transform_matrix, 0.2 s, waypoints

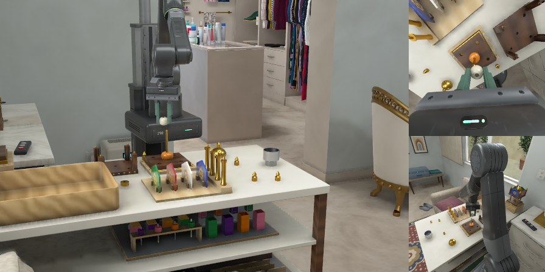R 467 -170 170, 0 0 -100, -58 -81 0, 28. Base. Camera 2105 -821 564, -87 43 -25, 44 90 0
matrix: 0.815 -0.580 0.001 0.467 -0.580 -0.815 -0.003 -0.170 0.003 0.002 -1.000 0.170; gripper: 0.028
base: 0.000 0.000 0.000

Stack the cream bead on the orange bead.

matrix: 0.819 -0.573 -0.003 0.468 -0.573 -0.819 0.004 -0.162 -0.005 -0.002 -1.000 0.164; gripper: 0.000
